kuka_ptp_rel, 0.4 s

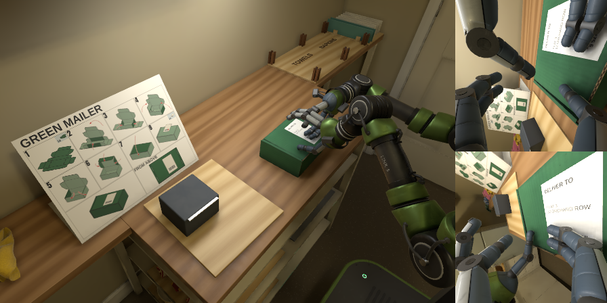R joints 1 1 95 95 -81 93, 509 -5 114, 16 81 -56, -6 -56 -83, 55, tips 0 -39 145, 12 34 147, -12 33 147. L joints -33 -7 123 -14 -95 32, 516 52 134, 90 3 -43, -43 -2 -90, 92, tips 0 55 146, 12 -54 146, -12 -54 147. Torso joints 662. Base. Camera 191 731 720, 49 -55 -68, -74 -67 1

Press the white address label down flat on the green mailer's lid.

R: PTP_REL {A1 4.63, A2 0.84, A3 -1.50, A4 1.04, A5 -3.95, A6 0.08}
R: GRIP(70.0)
R: SET_index({index_x 0.0, index_y 3.1, index_z 0.0})
R: SET_middle({middle_x 0.0, middle_y 3.2, middle_z 0.0})
L: PTP_REL {A1 0.00, A2 0.04, A3 -0.05, A4 0.00, A5 -0.01, A6 0.00}
L: GRIP(123.1)
